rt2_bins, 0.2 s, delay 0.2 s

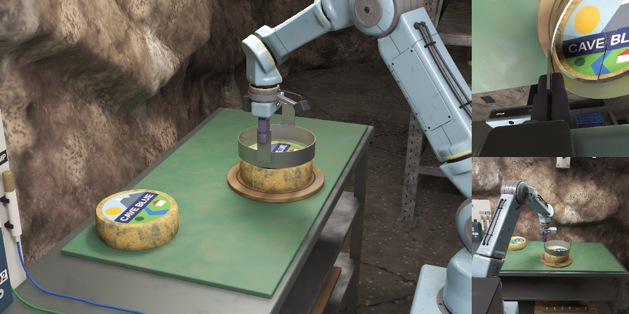R 552 -231 160, 0 1 -100, 0 -100 -1, 3. Camera 100 1099 733, 33 -85 -40, -93 -36 -1

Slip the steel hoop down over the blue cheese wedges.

0 128 128 115 128 128 128 255
